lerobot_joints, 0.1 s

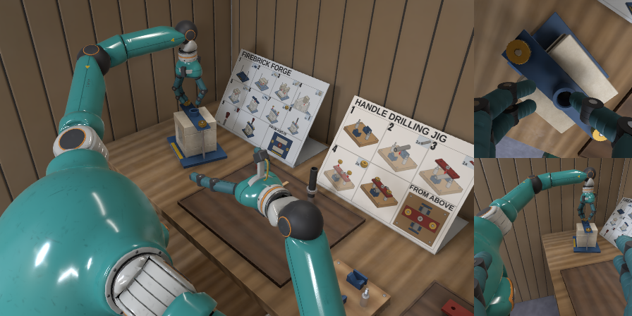R joints 54 64 20 139 128 -57 82, 301 -92 362, 1 99 -14, 100 -2 -1, 126, tips 0 -75 146, 12 74 147, -12 74 147. L joints 132 95 -104 73 -72 94 -50, 513 517 189, 1 0 -100, 58 -81 0, 35, tips 0 26 145, 12 -26 147, -12 -25 146. Torso joints 400. Base. Camera -75 -728 895, 43 70 -57, 85 -53 0
{"right_j1.pos": 53.8, "right_j2.pos": 64.2, "right_j3.pos": 19.6, "right_j4.pos": 139.2, "right_j5.pos": 128.2, "right_j6.pos": -57.3, "right_j7.pos": 81.8, "right_grip.pos": 100, "right_thumb_x.pos": 0.0, "right_thumb_y.pos": -74.9, "right_thumb_z.pos": 145.6, "right_index_x.pos": 11.5, "right_index_y.pos": 73.6, "right_index_z.pos": 146.7, "right_middle_x.pos": -11.5, "right_middle_y.pos": 73.6, "right_middle_z.pos": 146.7, "left_j1.pos": 131.8, "left_j2.pos": 94.5, "left_j3.pos": -103.9, "left_j4.pos": 73.5, "left_j5.pos": -71.7, "left_j6.pos": 93.5, "left_j7.pos": -50.3, "left_grip.pos": 28, "left_thumb_x.pos": 0.0, "left_thumb_y.pos": 26.3, "left_thumb_z.pos": 145.3, "left_index_x.pos": 11.5, "left_index_y.pos": -25.9, "left_index_z.pos": 146.9, "left_middle_x.pos": -11.5, "left_middle_y.pos": -25.3, "left_middle_z.pos": 146.2, "t1.pos": 400.1, "forward.pos": 0.0, "left.pos": 0.0, "turn_left.pos": 0.0}

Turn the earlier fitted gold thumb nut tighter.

{"right_j1.pos": 53.9, "right_j2.pos": 64.3, "right_j3.pos": 19.6, "right_j4.pos": 139.2, "right_j5.pos": 128.3, "right_j6.pos": -57.3, "right_j7.pos": 81.9, "right_grip.pos": 100, "right_thumb_x.pos": 0.0, "right_thumb_y.pos": -74.9, "right_thumb_z.pos": 145.6, "right_index_x.pos": 11.5, "right_index_y.pos": 73.6, "right_index_z.pos": 146.8, "right_middle_x.pos": -11.5, "right_middle_y.pos": 73.6, "right_middle_z.pos": 146.8, "left_j1.pos": 134.8, "left_j2.pos": 94.6, "left_j3.pos": -106.9, "left_j4.pos": 76.4, "left_j5.pos": -70.6, "left_j6.pos": 92.9, "left_j7.pos": -27.3, "left_grip.pos": 28, "left_thumb_x.pos": 0.0, "left_thumb_y.pos": 25.8, "left_thumb_z.pos": 145.1, "left_index_x.pos": 11.5, "left_index_y.pos": -25.9, "left_index_z.pos": 146.1, "left_middle_x.pos": -11.5, "left_middle_y.pos": -25.1, "left_middle_z.pos": 146.2, "t1.pos": 399.7, "forward.pos": 0.0, "left.pos": 0.0, "turn_left.pos": 0.0}
